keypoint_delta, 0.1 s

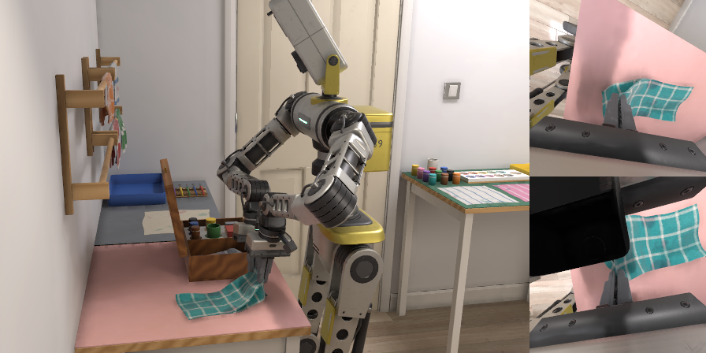R -20 641 1469, -3 98 -20, -93 -11 -36, 2. L 5 638 1396, -15 98 9, -93 -11 -36, 2. Base. Camera 716, 0 25 97, 100 -2 0

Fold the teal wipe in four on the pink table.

R505510502496500498504500501 L506508502504500500495500497 B500500500
